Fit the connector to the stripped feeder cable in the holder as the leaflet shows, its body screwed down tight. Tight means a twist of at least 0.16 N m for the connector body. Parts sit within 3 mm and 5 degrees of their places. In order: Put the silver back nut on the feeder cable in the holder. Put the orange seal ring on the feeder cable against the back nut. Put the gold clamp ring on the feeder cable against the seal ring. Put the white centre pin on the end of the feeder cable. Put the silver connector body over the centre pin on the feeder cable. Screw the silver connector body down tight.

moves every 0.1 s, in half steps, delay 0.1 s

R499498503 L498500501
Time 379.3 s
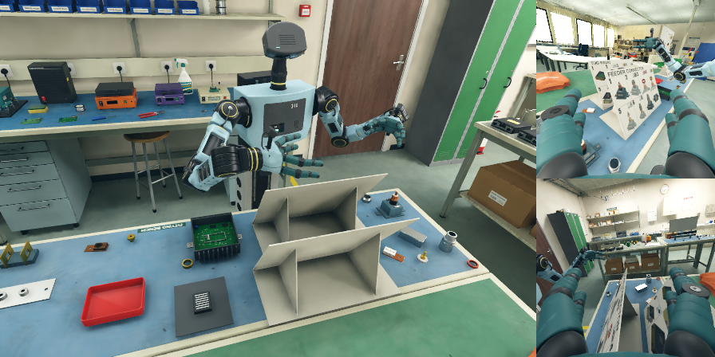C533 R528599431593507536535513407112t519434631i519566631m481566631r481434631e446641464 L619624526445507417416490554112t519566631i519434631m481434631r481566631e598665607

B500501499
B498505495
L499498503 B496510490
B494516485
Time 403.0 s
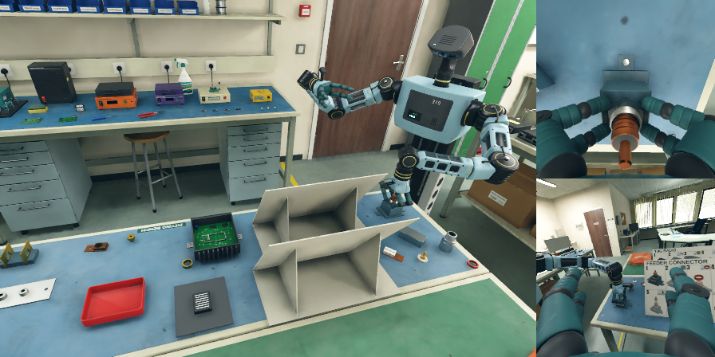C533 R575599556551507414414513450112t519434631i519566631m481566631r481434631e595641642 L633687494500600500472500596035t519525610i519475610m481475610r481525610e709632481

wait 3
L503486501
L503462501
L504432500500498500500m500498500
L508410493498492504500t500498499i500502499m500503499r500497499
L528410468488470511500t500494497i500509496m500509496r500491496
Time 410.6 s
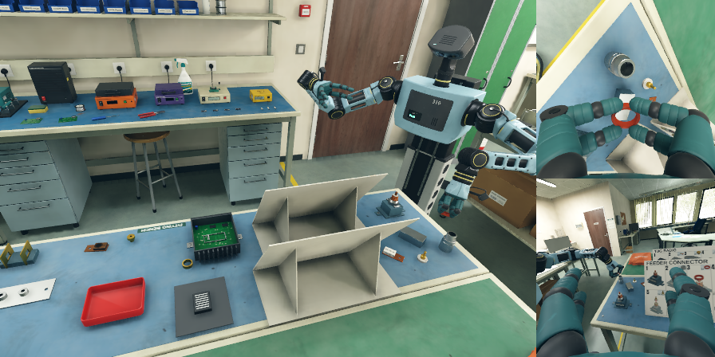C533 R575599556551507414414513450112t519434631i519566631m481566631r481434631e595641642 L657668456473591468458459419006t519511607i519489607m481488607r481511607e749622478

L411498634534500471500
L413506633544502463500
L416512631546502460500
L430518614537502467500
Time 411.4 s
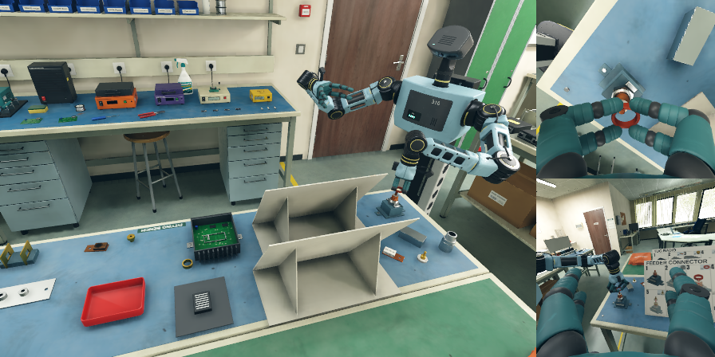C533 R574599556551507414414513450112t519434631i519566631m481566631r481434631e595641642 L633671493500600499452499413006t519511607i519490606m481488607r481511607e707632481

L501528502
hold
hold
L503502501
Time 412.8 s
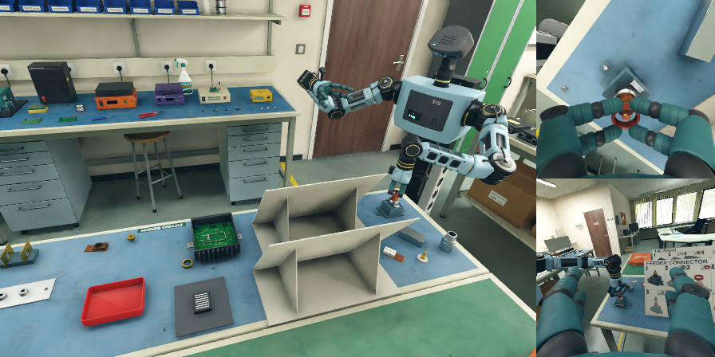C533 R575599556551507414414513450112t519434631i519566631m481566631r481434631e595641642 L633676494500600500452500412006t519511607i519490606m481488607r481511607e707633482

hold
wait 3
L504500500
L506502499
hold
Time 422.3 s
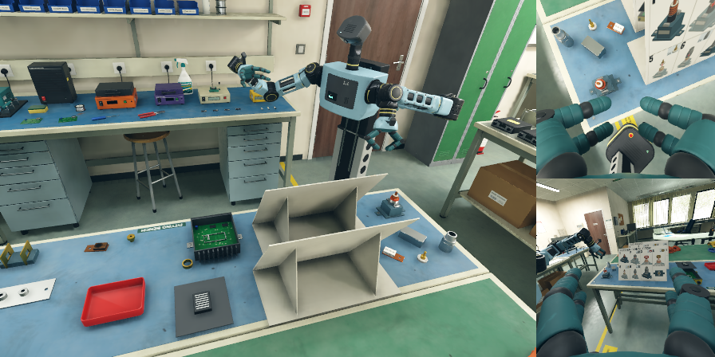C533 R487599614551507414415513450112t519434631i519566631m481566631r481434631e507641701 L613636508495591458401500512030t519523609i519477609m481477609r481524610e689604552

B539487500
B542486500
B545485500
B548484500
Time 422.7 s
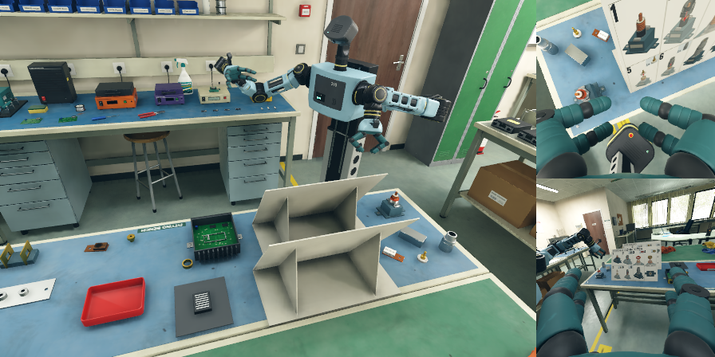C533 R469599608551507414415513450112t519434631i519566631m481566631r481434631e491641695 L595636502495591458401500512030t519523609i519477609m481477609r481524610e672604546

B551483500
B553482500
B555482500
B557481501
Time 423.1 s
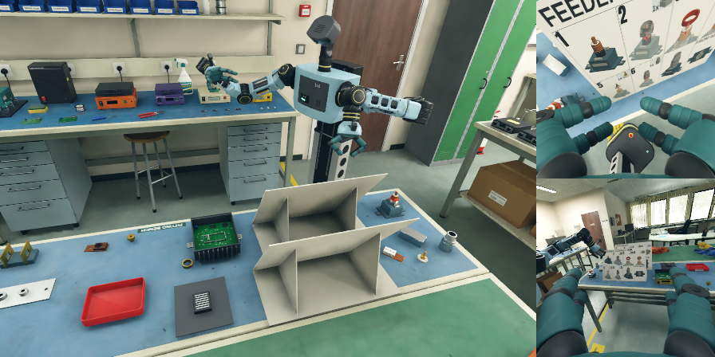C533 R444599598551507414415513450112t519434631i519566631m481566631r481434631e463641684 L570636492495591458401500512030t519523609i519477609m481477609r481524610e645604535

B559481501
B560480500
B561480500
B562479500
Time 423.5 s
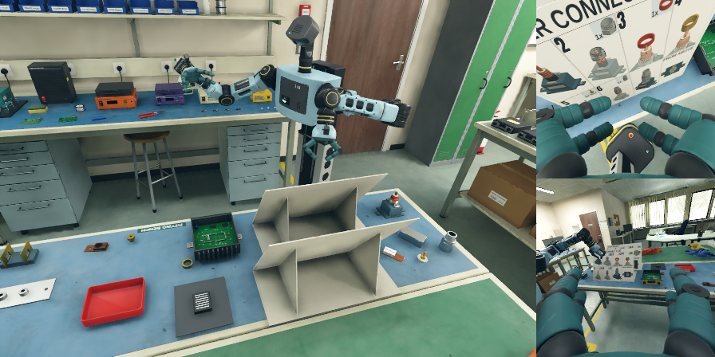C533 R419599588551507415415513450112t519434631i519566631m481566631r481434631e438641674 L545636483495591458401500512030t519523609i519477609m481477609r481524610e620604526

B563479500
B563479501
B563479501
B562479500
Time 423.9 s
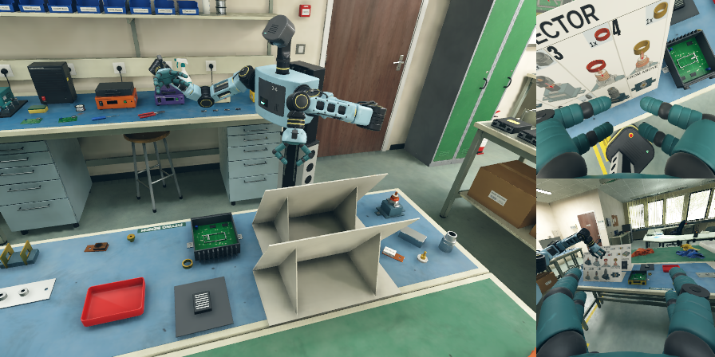C533 R395599579552507415415513449112t519434631i519566631m481566631r481434631e417641667 L521636474495591458401500512030t519523609i519477609m481477609r481524610e599604518

B562480500
B561480500
B560480500
B559480500
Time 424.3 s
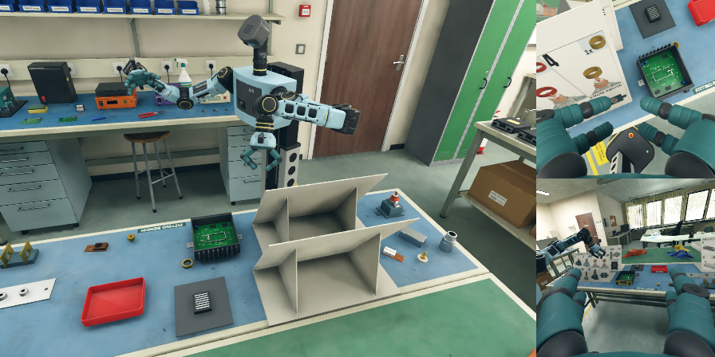C533 R369599569552507415415513449112t519434631i519566631m481566631r481434631e391641656 L495636463495591458401500512030t519523609i519477609m481477609r481524610e573604508

B557481501
B555482501
B553483500
B550483500
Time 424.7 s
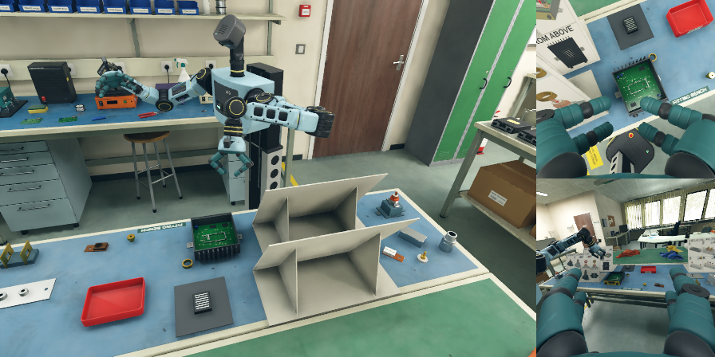C533 R342599558552507415415513449112t519434631i519566631m481566631r481434631e361641645 L468636453495591458401500512030t519523609i519477609m481477609r481524610e543604496

B547484500
B545485500
B542486500
B539487501
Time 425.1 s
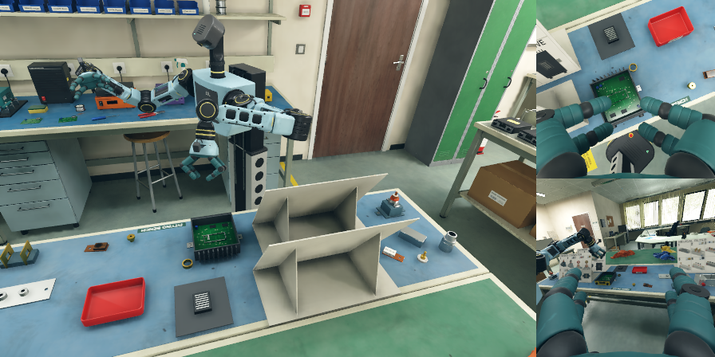C533 R325599552552507415415513449112t519434631i519566631m481566631r481434631e346641639 L451636447495591458401500512030t519523609i519477609m481477609r481524610e528604491

B535488501
B532489500
B528491500
B524492500
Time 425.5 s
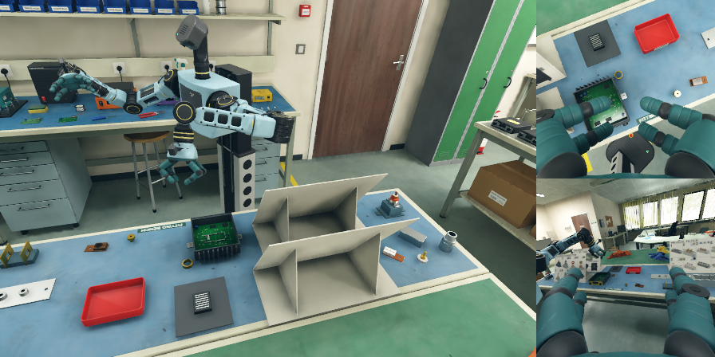C533 R308599545552507415415513449112t519434631i519566631m481566631r481434631e327641632 L435636440495591458401500512030t519523609i519477609m481477609r481524610e510604484

B520493500
B517495500
B512496500
B508497500
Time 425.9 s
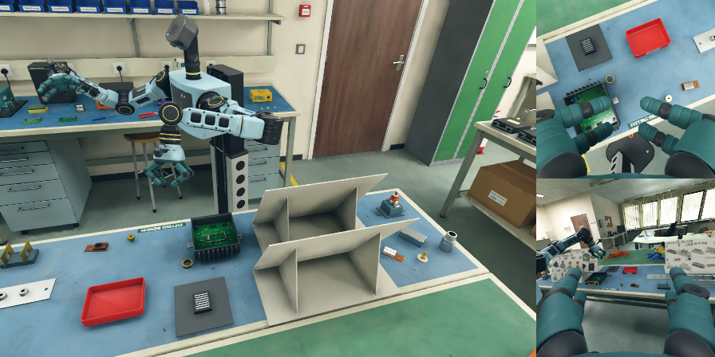C533 R302599543552507415415513449112t519434631i519566631m481566631r481434631e321641629 L428636438495591458401500512030t519523609i519477609m481477609r481524610e504604481

hold
hold
hold
hold
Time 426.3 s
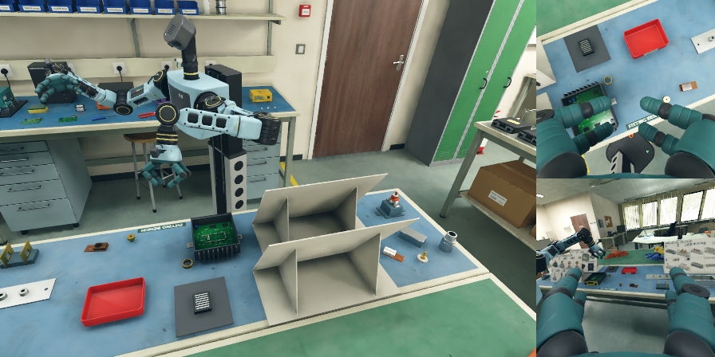C533 R301599542552507415415513449112t519434631i519566631m481566631r481434631e319641629 L427636437495591458401500512030t519523609i519477609m481477609r481524610e502604481

hold
hold
hold
hold
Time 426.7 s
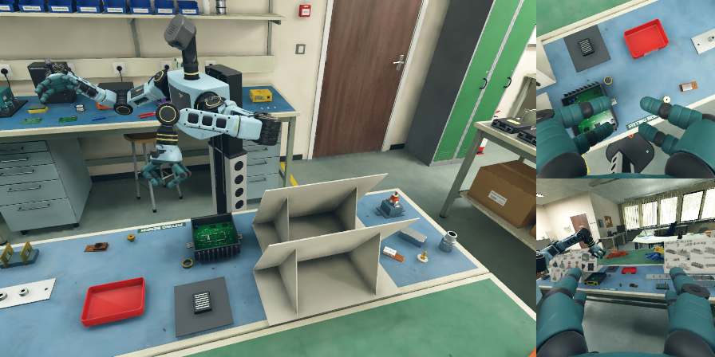C533 R300599542552507415415513449112t519434631i519566631m481566631r481434631e319641628 L427636437495591458401500512030t519523609i519477609m481477609r481524610e502604481

hold
hold
hold
L511516491500508496500
L524540482499520491500
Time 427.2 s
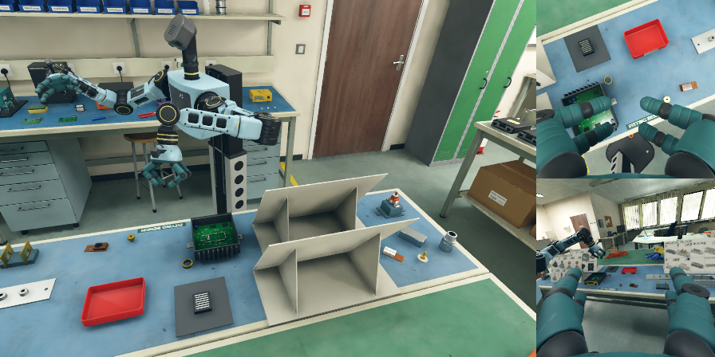C533 R301599542552507415415513449112t519434631i519566631m481566631r481434631e319641629 L427636437495591458401500512030t519523609i519477609m481477609r481524610e502604481

L539578468496540481500
L552612458496560472500
L558638453493576465500
L559650454493586460500
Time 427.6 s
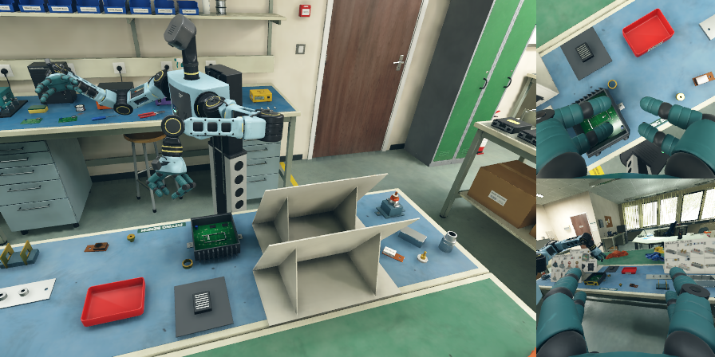C533 R301599542552507415415513449112t519434631i519566631m481566631r481434631e319641629 L433649432495591458406511534030t519523609i519477609m481477609r481524609e506601486

L556650456494584462500
L551644464493576465500
L539618475496558472500
L526588485496540481500
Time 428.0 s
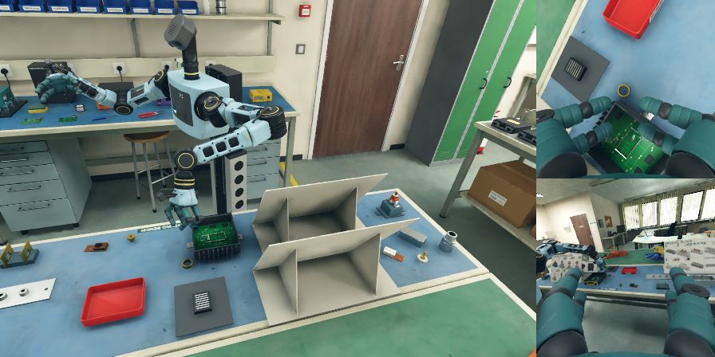C533 R301599542552507415415513449112t519434631i519566631m481566631r481434631e319641629 L441672425496591458433529569030t519523609i519477609m481477609r481524609e506600485

L515552494
L508524498498512497500
hold
hold
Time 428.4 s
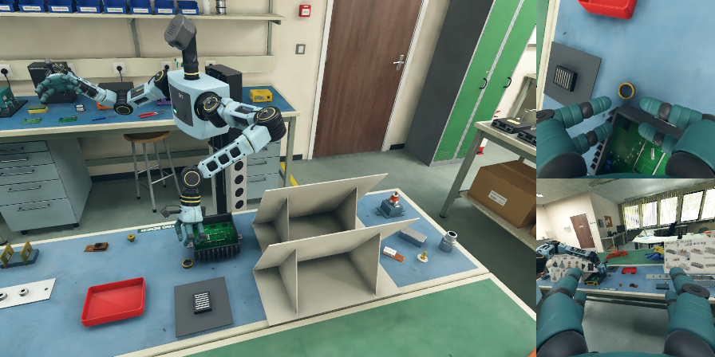C533 R301599542552507415415513449112t519434631i519566631m481566631r481434631e319641629 L443681423496590457445533577030t519523609i519477609m481477609r481524609e505600485

L499500503500500500500
hold
hold
L501498502
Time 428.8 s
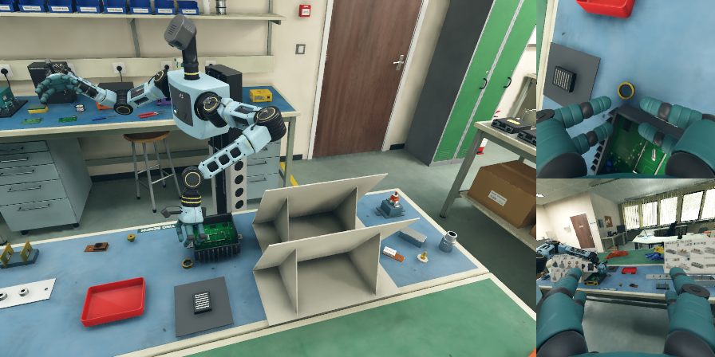C533 R301599542552507415415513449112t519434631i519566631m481566631r481434631e319641629 L443681423495590457446534577030t519523609i519477609m481477609r481524609e505600484

hold
hold
L498506489517500497500
L498514476535500496500
L496522465554500494500
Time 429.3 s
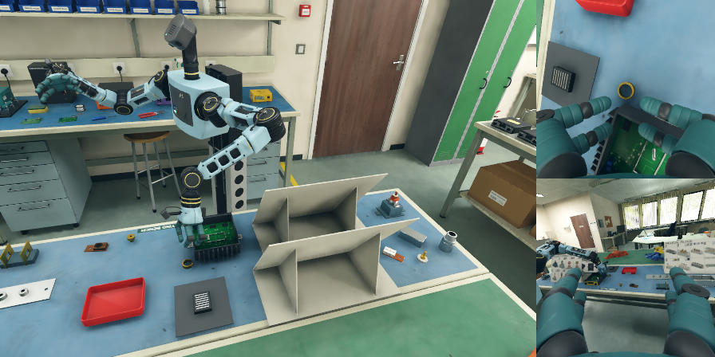C533 R301599542552507415415513449112t519434631i519566631m481566631r481434631e319641629 L443682422496592461446531578030t519523609i519477609m481477609r481524609e505601484

L492526463563500494500
L491532473558500497500
L490538483545500497500
L496540493
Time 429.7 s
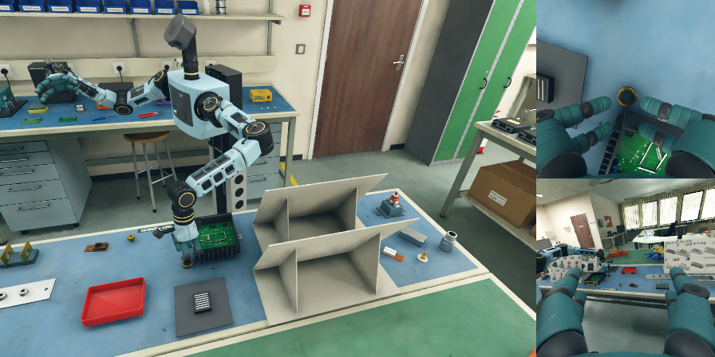C533 R300599542552507415415513449112t519434631i519566631m481566631r481434631e319641629 L443687417499600492446507584030t519523609i519477609m481477609r481524609e496609476

L499540498
L501540502
L501540502
L501538502500500500500
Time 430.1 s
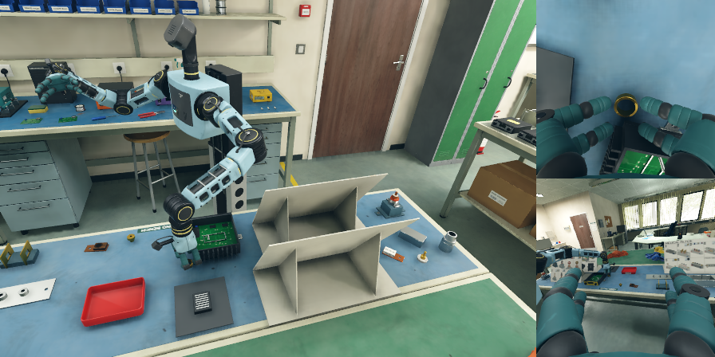C533 R301599542552507415415513449112t519434631i519566631m481566631r481434631e319641629 L442693416500600500446500584030t519523609i519477609m481477609r481524609e490614472

L501534502
L501524502
hold
hold
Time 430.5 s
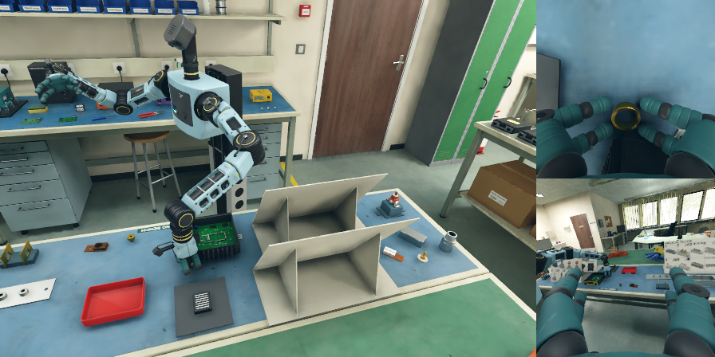C533 R301599542552507415415513449112t519434631i519566631m481566631r481434631e319641629 L442698416500600500446500584030t519523609i519477609m481477609r481523609e489616471

hold
L501502502
Lm500499500
Lt500494500i500506500m500506500r500494500
L501500502t500495500i500504500m500504500r500496500
Lt500497498i500506497m500506497r500494497
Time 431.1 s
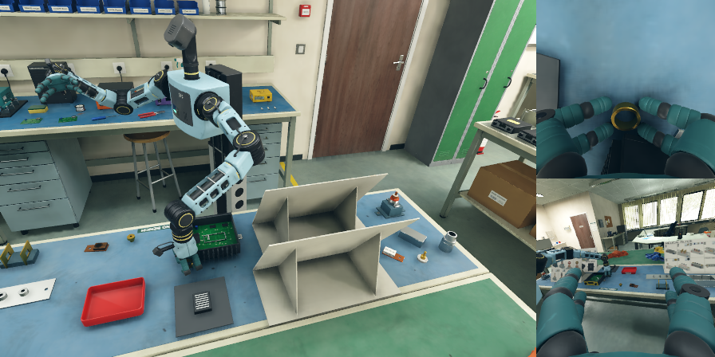C533 R301599542552507415415513449112t519434631i519566631m481566631r481434631e319641629 L442698416500600500446500584023t519519609i519480609m481480609r481520609e489617471

Lt500495497i500510495m500510495r500491495
Lt500494496i500510494m500510494r500490494
Li500508496m500508496r500492496
Lt500495498i500505498m500505498r500494498
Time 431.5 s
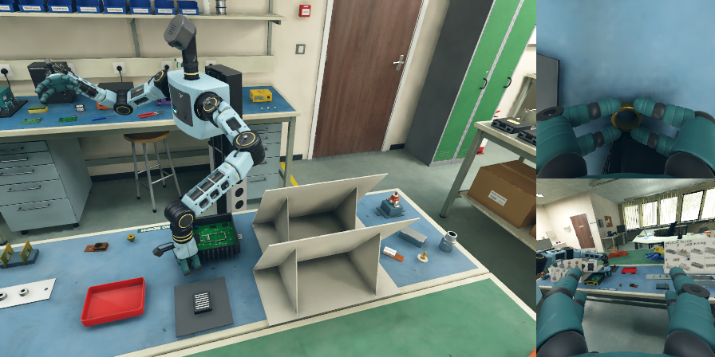C533 R301599542552507415415513449112t519434631i519566631m481566631r481434631e319641629 L442699416500600500446500584011t519515606i519488605m481488605r481513605e489617471

Lm500504500r500496499
Lt500496499i500505499r500496499
L501494502
L501480502m500504498
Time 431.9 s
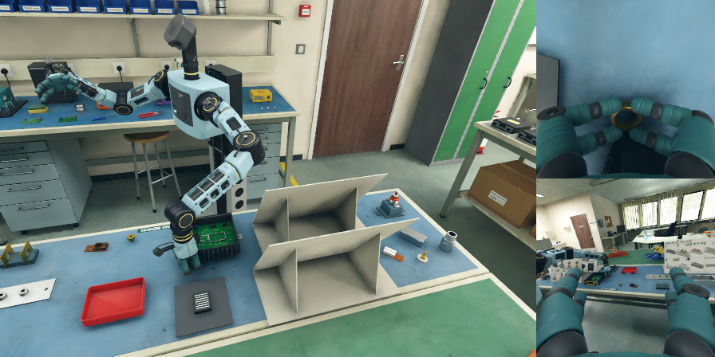C533 R301599542552507415415513449112t519434631i519566631m481566631r481434631e319641629 L442699416500600500446500584009t519513607i519488606m481489606r481512606e489617471

L501460502
L501440502
L499426505498500501500
L488406516493500504500
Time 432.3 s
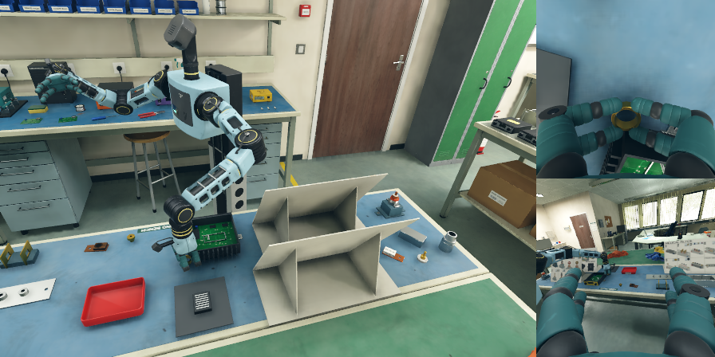C533 R301599542552507415415513449112t519434631i519566631m481566631r481434631e319641629 L442691416500600499446500584008t519513607i519489606m481490606r481512606e491614472

L475390528484502509500
L458378547470502515500
L445374564457504522500e565446553
L434374577454504524500e558460552
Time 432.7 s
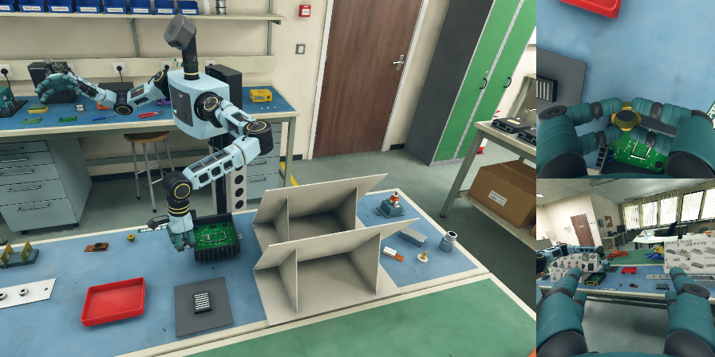C533 R301599542552507415415513449112t519434631i519566631m481566631r481434631e319641629 L438676420495599488446507584008t519513607i519489606m481490606r481512606e496609476

L427378586458506519500e542476541
L423382591473506513500e516492516
L421386591485506506500
L419388592494506501500
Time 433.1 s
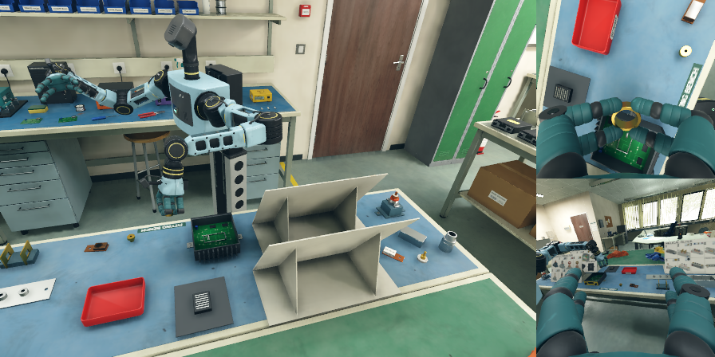C533 R301599542552507415415513449112t519434631i519566631m481566631r481434631e319641629 L426656433485594468448520583008t519513607i519489606m481490606r481512606e504603483

L419390592497506499500
L419392595499506498500
L418394598502506499500
L418394598503508501500
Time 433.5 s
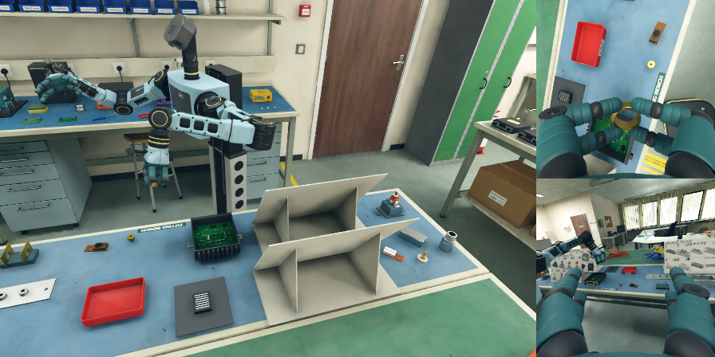C533 R301599542552507415415513449112t519434631i519566631m481566631r481434631e319641628 L413639447484593467450522584008t519513607i519489606m481490606r481512606e497606477

L416398599507508505500
Re500500500 L416400599514510513500e379502450
L414404600520512523500e392484465
L418410598520512527500e414466478
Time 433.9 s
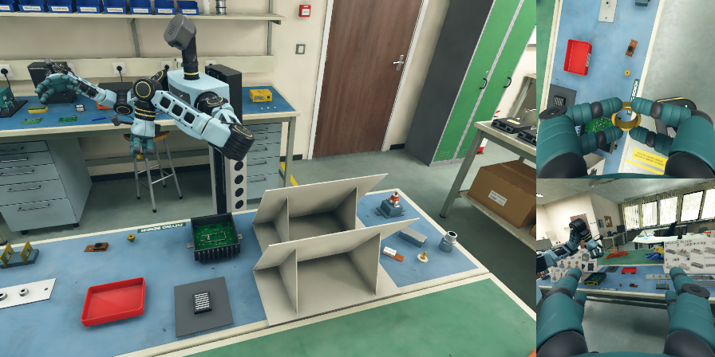C533 R300599542552507415415513449112t519434631i519566631m481566631r481434631e319641629 L399623462479593471453516587008t519513607i519489606m481490606r481512606e479609467

L422420593517510529500e431466484
L438442577511508524500e444470491
L454464556507506517500
L473484534
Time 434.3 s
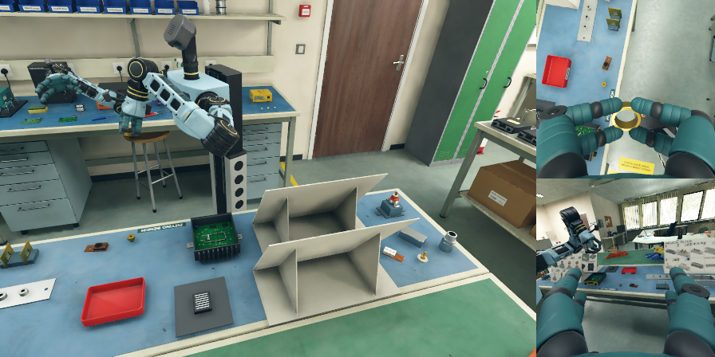C533 R300599542552507415415513449112t519434631i519566631m481566631r481434631e319641629 L387612476465591480456503590008t519513607i519489606m481490606r481512606e467604463

hold
L496498509
L500498504
hold
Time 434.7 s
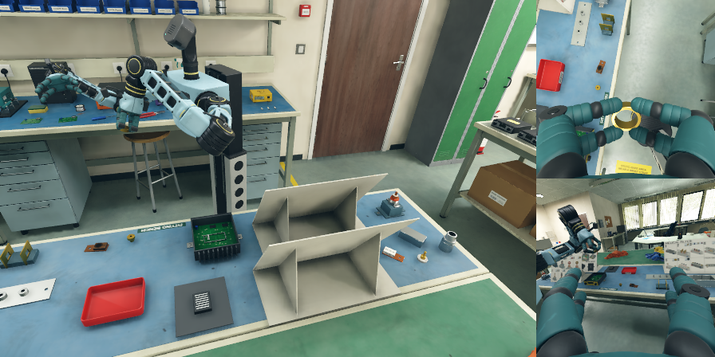C533 R300599542552507415415513449112t519434631i519566631m481566631r481434631e319640629 L385610479462591482457500590008t519513607i519489606m481490606r481512606e464603463

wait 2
B498501500
B494502500
B490504499
B487505499
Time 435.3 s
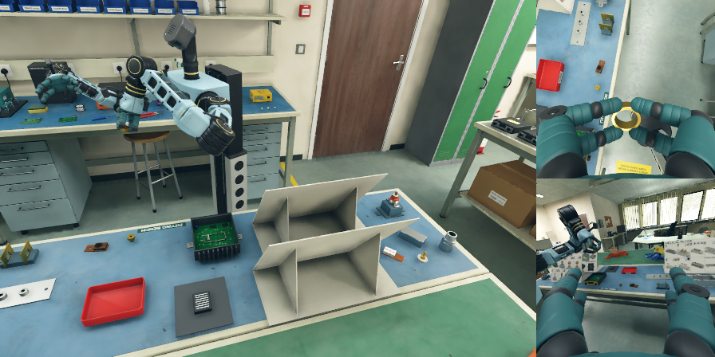C533 R301599542552507415415513449112t519434631i519566631m481566631r481434631e320640629 L385610479462591482457500590008t519513607i519489606m481490606r481512606e465603463

B483507498
B478508498
B474510498
B471511498
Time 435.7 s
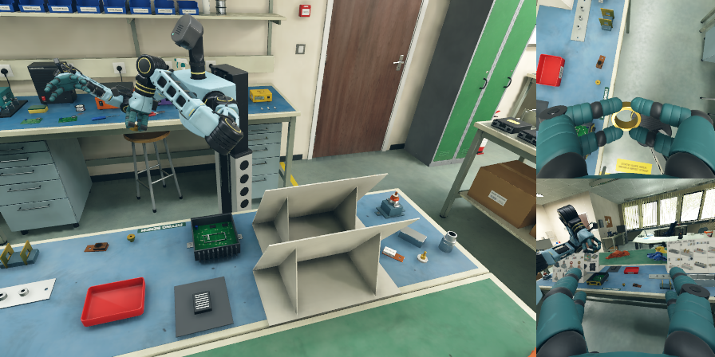C533 R308599546551507415415513450112t519434631i519566631m481566631r481434631e328641632 L392610482462591482458500591008t519513607i519489606m481490606r481512606e471603466

B468513497
B464514497
B460515496
B457516496
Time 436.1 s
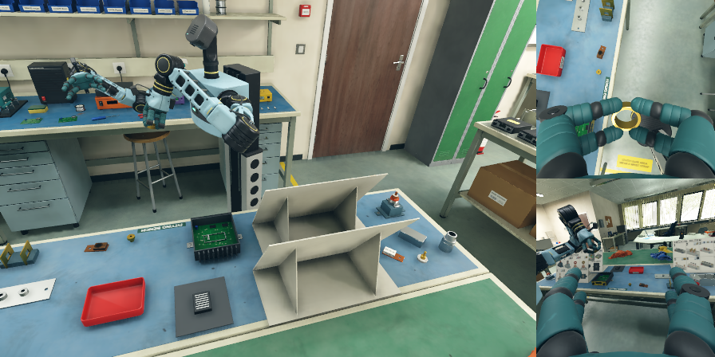C533 R322599551551507414414513450112t519434631i519566631m481566631r481434631e342641638 L406610487462591482459500591008t519513607i519489606m481490606r481512606e485603470

B454518496
B451519496
B448520495
B446521495
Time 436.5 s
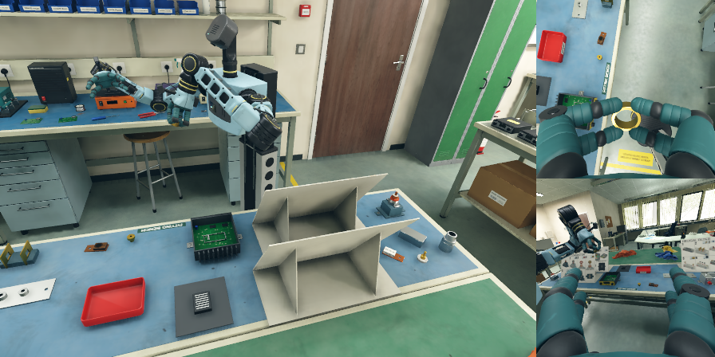C533 R345599561550507413414513452112t519434631i519566631m481566631r481434631e369641648 L427610495461591483460500592008t519513607i519489606m481490606r481512606e509603478

B443523495
B441523495
B439524495
B437525495
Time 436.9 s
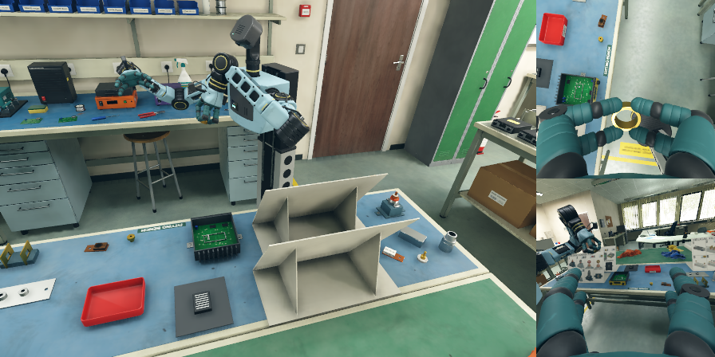C533 R367599569548507413413513453112t519434631i519566631m481566631r481434631e389641655 L448610502461591483461500592008t519513607i519489606m481490606r481512606e527603483

B435525494
B433525494
B432526494
B431527494
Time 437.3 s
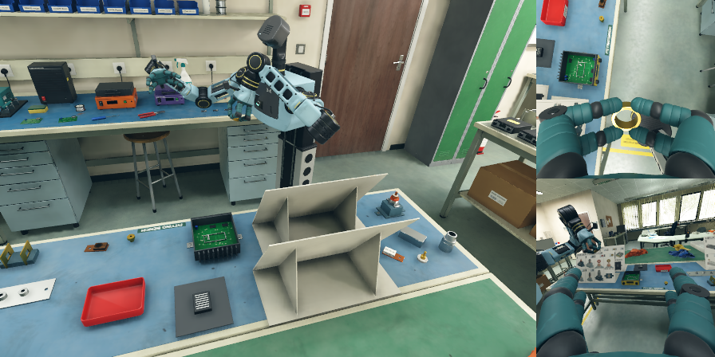C533 R395599580547507412412513454112t519434631i519566631m481566631r481434631e419640665 L476610511461591484463500593008t519513607i519489606m481490606r481512606e553603491

B431527494
B430528494
B430528494
B429528494
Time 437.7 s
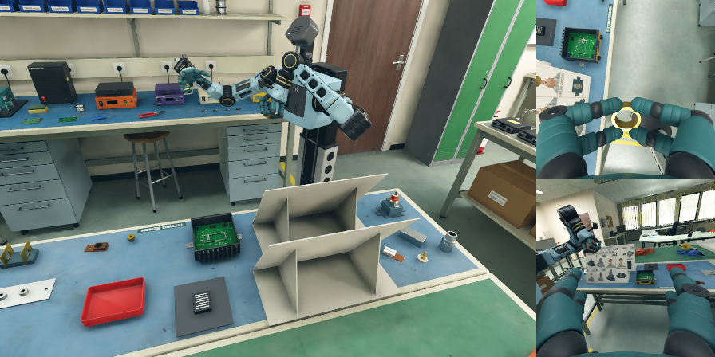C533 R426599590545507411411513456112t519434631i519566631m481566631r481434631e451640675 L505610520461591485464500593008t519513607i519489606m481490606r481512606e583603499

B429527494
B430527494
B431527494
B431527494
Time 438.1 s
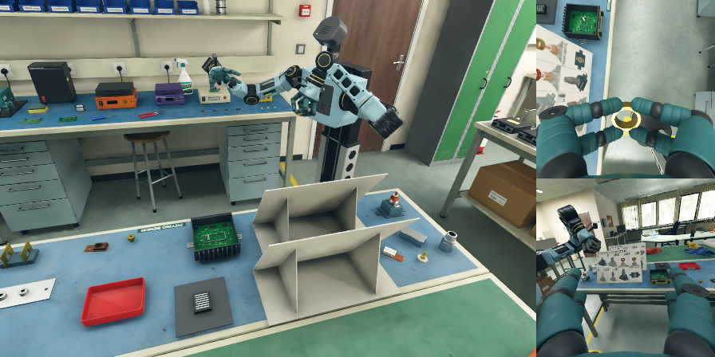C533 R458599601544507410410513457112t519434631i519566631m481566631r481434631e484640685 L535610529460591486466500594008t519513607i519489606m481490606r481512606e612603506

B432527494
B433526494
B435525494
B436525495
